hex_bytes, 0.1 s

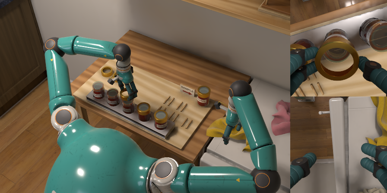R 279 1170 886, 0 100 0, 56 0 83, 63, tips 0 -41 146, 12 40 146, -12 40 147. L -132 1235 1178, 0 100 1, -60 0 80, 51, tips 0 33 145, 12 -35 146, -12 -34 146. Base. Camera 1383, -3 73 68, 100 4 0

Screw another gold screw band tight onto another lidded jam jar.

8008008008008008007F28008008008008008008008008008077FC83C80580C7D4B78800800800800800800800800800800800800
